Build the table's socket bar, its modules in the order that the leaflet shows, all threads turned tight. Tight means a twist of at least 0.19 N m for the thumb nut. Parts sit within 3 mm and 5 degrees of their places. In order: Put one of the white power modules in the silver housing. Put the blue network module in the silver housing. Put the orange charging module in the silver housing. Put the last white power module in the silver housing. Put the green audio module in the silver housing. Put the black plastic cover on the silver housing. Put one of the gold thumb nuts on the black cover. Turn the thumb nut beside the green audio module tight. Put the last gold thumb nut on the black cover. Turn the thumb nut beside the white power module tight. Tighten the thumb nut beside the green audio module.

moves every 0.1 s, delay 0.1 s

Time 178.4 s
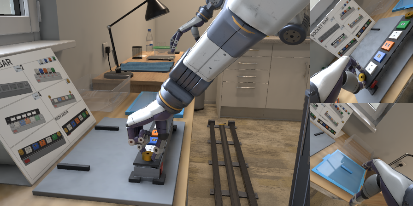C517 R533531560500600500401500514096t515488623i521606624m504606625r487607622l472604602e631508536 L496571403499600498587500451008t508471624i522440625m507456570r490458562l478459556e537478324

Lt503481497
Lt497496500i504501501
Lt497499500i505498501
Lt496501499i506496500
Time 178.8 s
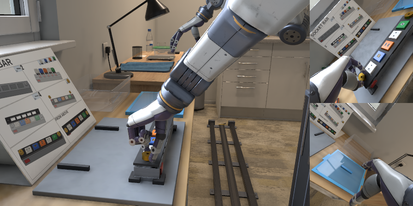C517 R533531560500600500401500514096t515488623i521606624m504606625r487607622l472604602e631508536 L496571403499600498587500451003t502468625i527444625m507456570r490458562l478459556e537477324

Lt498502500i502495500
Lt504505500i496492500
Lt512507500i490490501
Lt516506499i486492500
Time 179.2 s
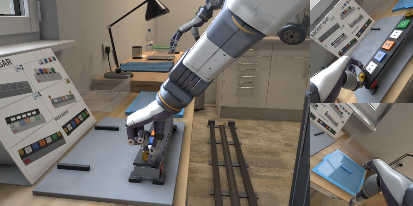C517 R533531560500600500401500514096t515488623i521606624m504606625r487607622l472604602e631508536 L495571403499600498587500451008t500470625i529440625m507456570r490458562l478459556e537477324

Lt512502499i489498500
Lt506495499i495506499
Lt502487498i500514498
Lt501484497i502516496
